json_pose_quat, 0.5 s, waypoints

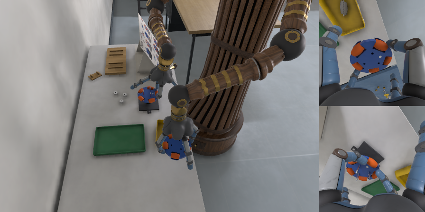R 601 -88 89, 13 -11 -98, 70 72 1, 41, tips 0 -31 163, 145 0 158, 0 30 163, -145 0 158. L 820 245 147, 5 11 -99, -92 39 0, 115, tips 0 68 179, 115 0 177, 0 -67 178, -116 0 177. Base. Camera 1259 535 991, -49 -45 -75, -69 72 2
{"right": {"position": [0.601, -0.088, 0.089], "rotation": [0.084, 0.376, 0.922, -0.027], "gripper": 0.041, "thumb": [0.000, -0.031, 0.163], "index": [0.145, 0.000, 0.158], "middle": [0.000, 0.030, 0.163], "ring": [-0.145, 0.000, 0.158]}, "left": {"position": [0.820, 0.245, 0.147], "rotation": [0.050, -0.553, 0.831, 0.031], "gripper": 0.115, "thumb": [0.000, 0.068, 0.179], "index": [0.115, 0.000, 0.177], "middle": [0.000, -0.067, 0.178], "ring": [-0.116, 0.000, 0.177]}, "base": [0.000, 0.000, 0.000]}

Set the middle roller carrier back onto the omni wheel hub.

{"right": {"position": [0.602, -0.090, 0.129], "rotation": [0.084, 0.376, 0.922, -0.028], "gripper": 0.042}, "left": {"position": [0.819, 0.243, 0.148], "gripper": 0.100, "thumb": [0.000, 0.029, 0.168], "middle": [0.000, -0.013, 0.158]}}
